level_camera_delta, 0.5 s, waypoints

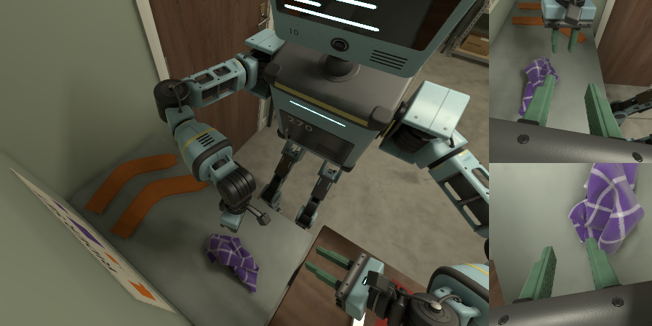R -11 681 275, -1 100 -2, -36 -2 -93, 36. L 174 558 139, -68 42 60, 68 6 73, 36. Base. Camera 1617, 2 81 59, 100 -2 0

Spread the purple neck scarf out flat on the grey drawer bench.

R498523487499514500500 L499504496512487502500 B500500500
